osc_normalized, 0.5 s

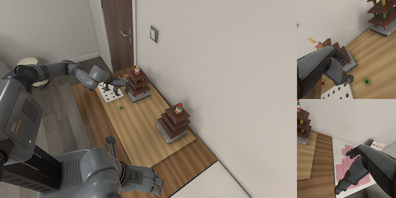R 561 -340 1095, 0 -1 -100, 96 -30 0, 96, tips 17 -13 122, 29 106 123, 6 107 125, -18 107 121. L 550 206 954, 2 0 -100, -96 -28 -2, 42, tips 17 -17 124, 26 -76 125, 6 -76 125, -13 -40 66. Base. Camera 530 -440 1664, 19 61 -77, 97 -24 5

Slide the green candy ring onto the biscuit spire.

[0.000, 0.000, 0.000, 0.000, 0.000, 0.000, -1.00, 0.000, 0.000, 0.000, 0.000, 0.000, 0.000, 0.000, 0.000, 0.000, 0.000, 0.000, 0.000, -0.113, -0.102, -0.551, 0.013, 0.012, -0.074, 0.11, 0.000, 0.000, 0.000, 0.000, 0.000, 0.000, 0.000, 0.000, 0.000, 0.000, 0.000, 0.000, 0.000, 0.000, 0.000]
